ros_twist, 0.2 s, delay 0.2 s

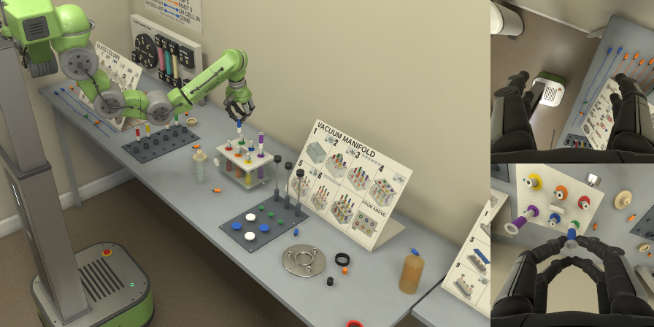R 608 -330 243, 19 8 -98, -39 92 1, 9, tips 19 -13 146, 18 12 146, -18 5 144, -18 -7 144. L 122 687 284, 0 -1 -100, 95 32 0, 126, tips 18 74 147, 18 -74 147, -18 -74 147, -18 74 147. Base. Camera -418 -1652 1204, 51 64 -58, 78 -62 0

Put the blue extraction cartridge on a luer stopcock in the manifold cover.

right_twist: {linear: {x: 0.022, y: -0.031, z: -0.055}, angular: {x: 0.00, y: 0.00, z: 0.00}}
right_gripper: {position: 0.000}
right_thumb: {thumb_x: 0.000, thumb_y: 0.000, thumb_z: 0.000}
right_index: {index_x: -0.005, index_y: 0.000, index_z: 0.002}
right_middle: {middle_x: 0.000, middle_y: 0.000, middle_z: 0.000}
right_ring: {ring_x: 0.000, ring_y: 0.000, ring_z: 0.000}
left_twist: {linear: {x: 0.000, y: 0.000, z: 0.000}, angular: {x: 0.00, y: 0.00, z: 0.00}}
left_gripper: {position: 0.126}
left_thumb: {thumb_x: 0.000, thumb_y: 0.000, thumb_z: 0.000}
left_index: {index_x: 0.000, index_y: 0.000, index_z: 0.000}
left_middle: {middle_x: 0.000, middle_y: 0.000, middle_z: 0.000}
left_ring: {ring_x: 0.000, ring_y: 0.000, ring_z: 0.000}
cmd_vel: {linear: {x: 0.000, y: 0.000}, angular: {z: 0.00}}
